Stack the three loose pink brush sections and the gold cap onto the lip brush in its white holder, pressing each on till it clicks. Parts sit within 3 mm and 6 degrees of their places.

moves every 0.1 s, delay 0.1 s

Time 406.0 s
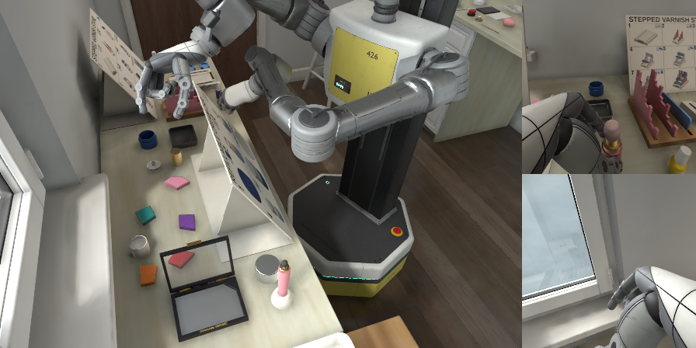C543 R449609412483573434403501525035t513515634i516587635m507547580r489543571e462577522 L473680522477583551590498544011t516468633i517430635m507452568r489453560e530633424

L517471467501487498500t505461482e511487478
L517471460501484498500t505461482
L516474456501483498500t505461482
L515477453500483498500t505461482
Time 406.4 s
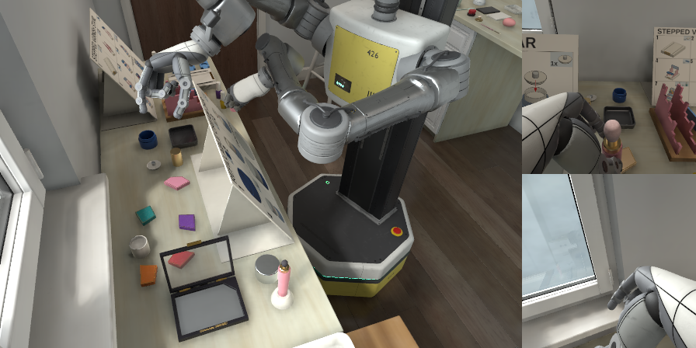C543 R450608412483573434403501525035t513515634i516587635m507547580r489543571e462576522 L479668508469583547581496559011t515469633i517430635m507452568r489453560e534627416

L515480452500484499500t505461482
L516482451500486499500t505461482
L516484451500487499500t505461482
L516486450500487499500t505461482e529495470
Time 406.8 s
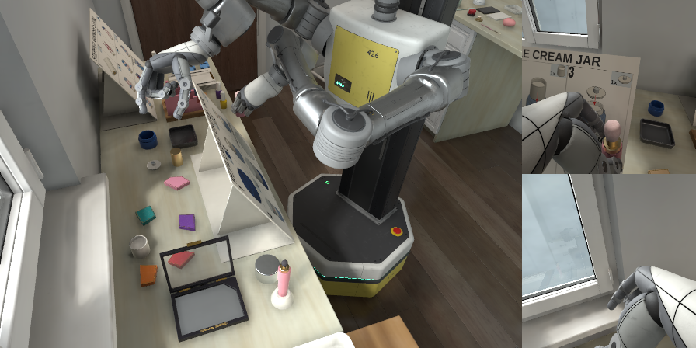C543 R450609412483573434403501525035t513515634i516587635m507547580r489543571e462576522 L485660488460582540565494576011t515469633i517431635m507452568r489453560e543621404

L516487450500488499500t505461482
L516488449500488499500t505461482
L515488449499489499500t505461482
L515490449499489499500t505461482
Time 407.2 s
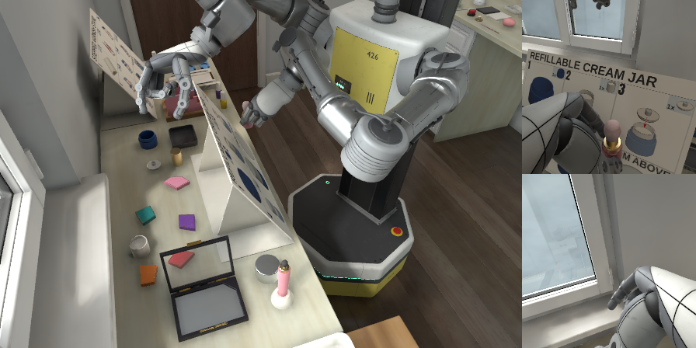C543 R450609411483573434403500525035t513515634i516587635m507547580r489543571e462577522 L491654466455582534551493586011t515469633i517431635m507452568r489453560e556618392

L515490450499489500500t505461482
L515491450499489500500t505461482
L514492449499489500500t505461482
L513493449499490500500t505461482
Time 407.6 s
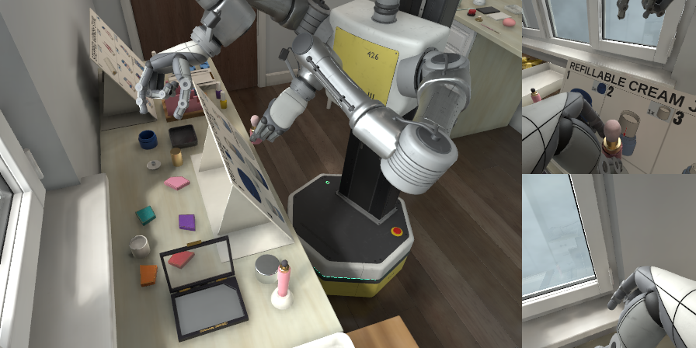C543 R450609411483573434403500525035t513515634i516587635m507547580r489543571e462577522 L498650441450583524535494594011t515469633i517431635m507452568r489453560e578614379

L512494449499490500500t505461482
L512495449499490500500t505461482
L511496449499489500500t505461482
L510497449499489500500t505461482
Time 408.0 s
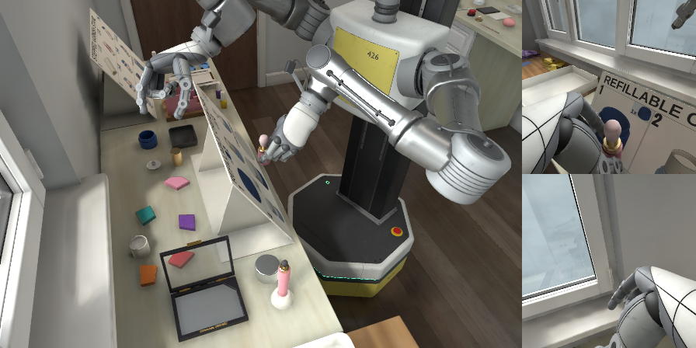C543 R450609411483573434403500525035t513515634i516587635m507547580r489543571e462577522 L502648421447583517523494597011t515469633i517431635m507452568r489453560e592613374

L509498449499489500500t505461482
L509500449498490500500t505461482
L508502449498490500500t505461482
L508504449498489500500t505461482
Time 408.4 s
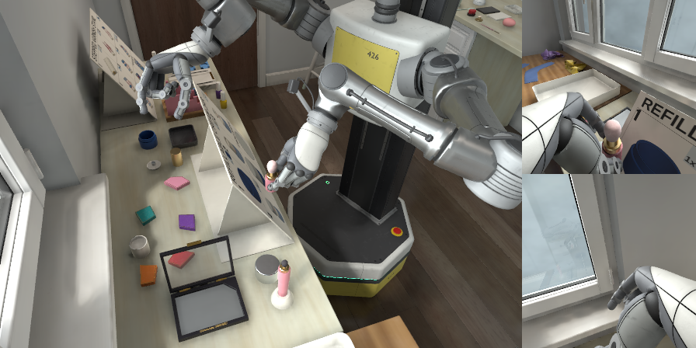C543 R450609411483573434403500525035t513515634i516587635m507547580r489543571e462577522 L506648398445583508508496600011t515469633i517431635m507452568r489453560e606613372

L507504450498489501500t505461482
L506506450498490500500t505461482
L506508455498491500500t505461482
L506510461498491500500t505461482
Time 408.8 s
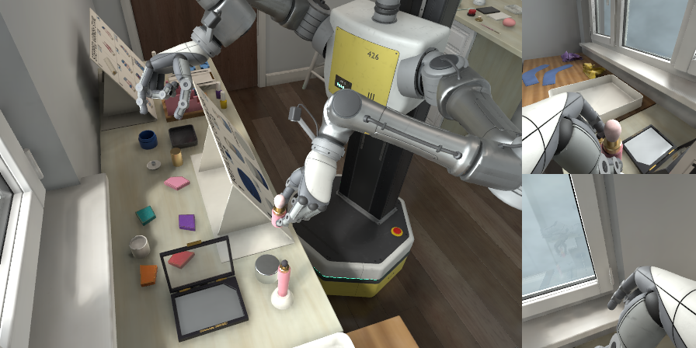C543 R450609411483573434403500525035t513515634i516587635m507547580r489543571e462577522 L509650375445583498493497600011t515469633i517431635m507452568r489453560e615614371

L505509470498493500500t505461482
L504508479499496500500t505461482
L503506488499498501500t505461482
Lt505461482
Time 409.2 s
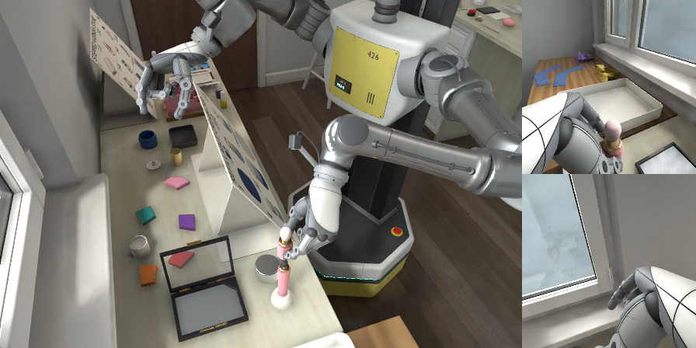C543 R450609411483573434403500525035t513515634i516587635m507547580r489543571e462577522 L511655361446584492483499599011t515469633i517431635m507452568r489453560e619616371

L500499501499499500500t505461482
Lt505461482
Lt505461482
L500500502t505461482
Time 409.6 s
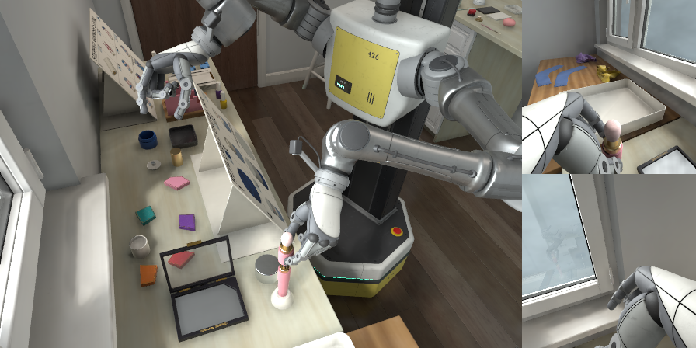C543 R450609411483573434403500525035t513515634i516587635m507547580r489543571e462577522 L512655360445583490482500598011t515469633i517431635m507452568r489453560e619617371

L500502502499500500500t505461482
L500507502t505461482
L500512502t505461482
L500513501t505461482
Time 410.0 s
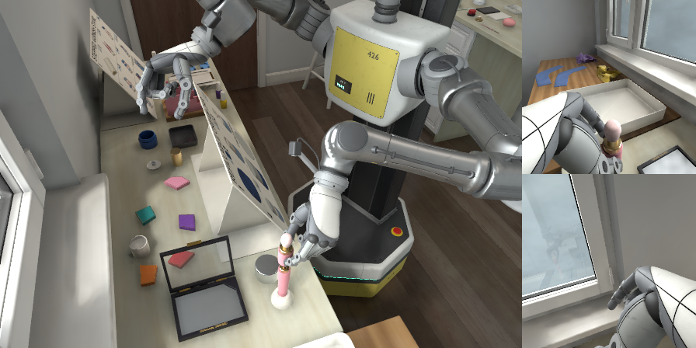C543 R450609411483573434403500525035t513515634i516587635m507547580r489543571e462577522 L512657360445583490482500598011t515469633i517431635m507452568r489453560e619618371

L500510501t505461482
L500507502t505461482
L500505502t505461482
L500504501t505461482
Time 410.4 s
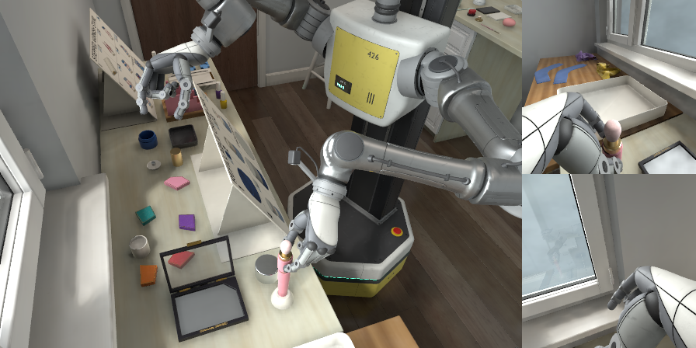C543 R450609411483573434403500525035t513515634i516587635m507547580r489543571e462577522 L512662360445583490482500598011t515469633i517431635m507452568r489453560e619620371

L501504501t505461482
L501504501t505461482
L500504501t505461482
L500504502t505461482
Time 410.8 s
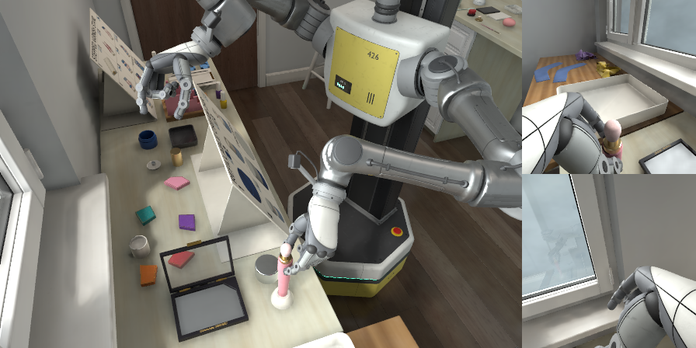C543 R450609411483573434403500525035t513515634i516587635m507547580r489543571e462577522 L512664360445583490482500598011t515469633i517431635m507452568r489453560e619621371

L500505502t505461482
L500506501t505461482
Lt505461482
L500503500t505461482
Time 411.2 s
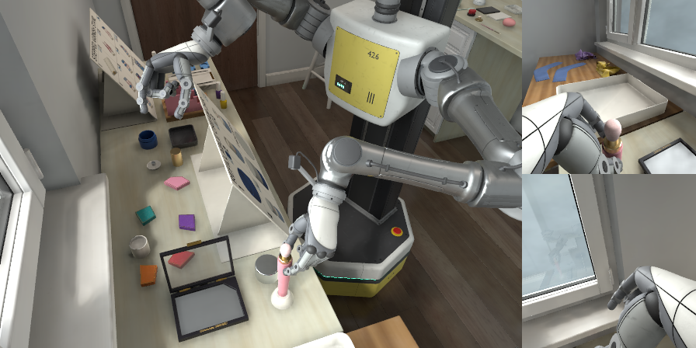C543 R450608411483573434403500525035t513515634i516587635m507547580r489543571e462577522 L512665360445583489482501598011t516468633i517431635m507452568r489453560e619621370

L500499500t505461482
L500496500t505461482
L500494501t505461482
L501494502t505461482
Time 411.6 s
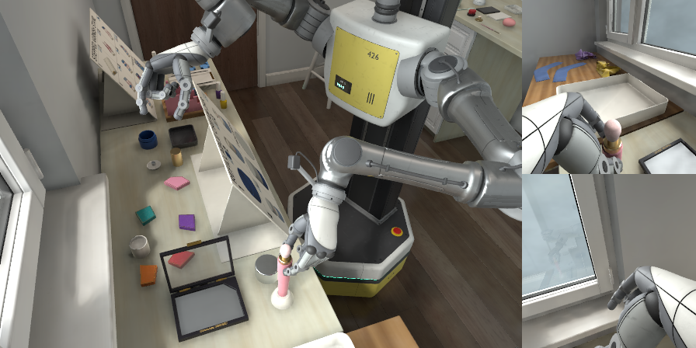C543 R450609411483573434403500525035t513515634i516587635m507547580r489543571e462577522 L511665359446583490482500598011t515469633i517431635m507452568r489453560e619621371

L501495502t505461482
Lt505461482
Lt505461482
Lt505461482
Lt505461482
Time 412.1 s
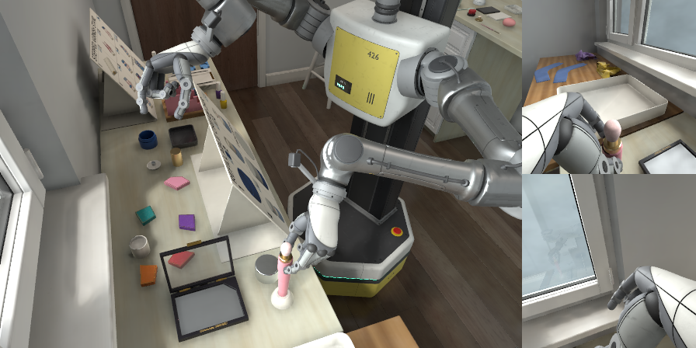C543 R450609411483573434403500525035t513515634i516587635m507547580r489543571e462577522 L512663360445583490482500598011t515469633i517431635m507452568r489453560e619620371

Lt505461482
L500499503t505461482
Lt505461482
Lt505461482
Lt505461482
Lt505461482
Lt505461482
L500501501t505461482
